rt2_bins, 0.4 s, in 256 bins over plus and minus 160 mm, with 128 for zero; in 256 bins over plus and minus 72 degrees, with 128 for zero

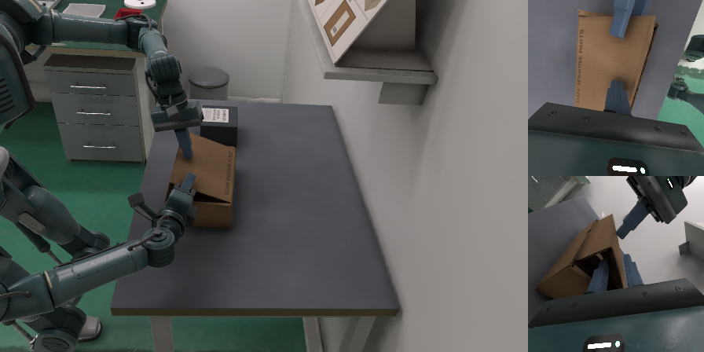R 489 -50 931, 17 98 -5, 33 -1 94, 28. L 482 36 957, 24 -18 -95, -97 5 -25, 0. Base. Camera 585 -843 1605, 8 78 -63, 100 -3 8

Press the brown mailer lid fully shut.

0 121 79 139 117 127 131 190 126 128 122 128 128 128 255 128 128 128
